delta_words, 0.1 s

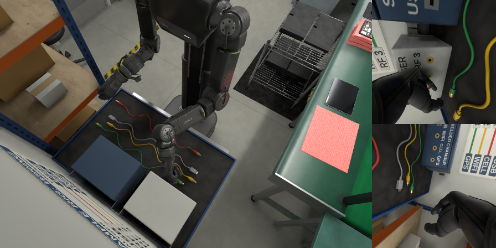R -349 824 540, -81 57 14, -17 0 -99, 13, tips 13 22 105, 13 57 106, 5 37 63, -8 34 56, -18 33 50. L -13 907 190, 63 68 -37, 51 0 86, 13, tips 13 -21 105, 13 -57 105, 5 -37 62, -8 -34 56, -18 -33 50. Base. Camera 958, 2 90 43, 100 -3 0

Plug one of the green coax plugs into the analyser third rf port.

R right 0 tipaway 0t500500500i500500500m501500500r500500500l500499499 L right 1 down 15 near 1 tipaway 0 close 1t500500500i500500500m500500500l500500500 B500500500
